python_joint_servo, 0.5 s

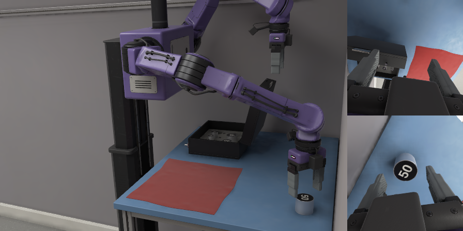R joints 90 36 59 58 86 76 -138, 620 -327 73, 0 0 -100, -71 -70 0, 76. L joints 150 -8 34 83 12 -81 60, 492 2 364, 0 0 -100, 0 -100 0, 94. Torso joints 817. Base. Camera 667 -1396 608, -37 89 -28, 93 37 -5
right.servo_j([1.571, 0.624, 1.038, 1.006, 1.503, 1.330, -2.413])
right.gripper.move(0.076)
left.servo_j([2.625, -0.131, 0.588, 1.450, 0.211, -1.415, 1.052])
left.gripper.move(0.094)
torso.move(0.817)
base.move(0.000, 0.000, 0.000)

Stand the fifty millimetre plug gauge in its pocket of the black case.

right.servo_j([1.489, 0.580, 1.051, 0.920, 1.523, 1.280, -2.429])
right.gripper.move(0.064)
left.servo_j([2.627, -0.131, 0.589, 1.452, 0.210, -1.414, 1.052])
